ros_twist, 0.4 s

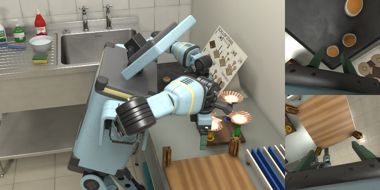R 333 -274 1190, 0 0 -100, 0 -100 0, 110. L 414 344 947, 0 -1 -100, 68 73 0, 51. Base. Camera 154 -1362 2092, -3 83 -55, 100 2 -1

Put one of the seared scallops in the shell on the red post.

right_twist: {linear: {x: 0.000, y: 0.000, z: 0.000}, angular: {x: 0.00, y: 0.00, z: 0.00}}
right_gripper: {position: 0.110}
left_twist: {linear: {x: 0.004, y: 0.004, z: -0.025}, angular: {x: 0.00, y: 0.00, z: 0.00}}
left_gripper: {position: 0.051}
cmd_vel: {linear: {x: 0.000, y: 0.000}, angular: {z: 0.000}}
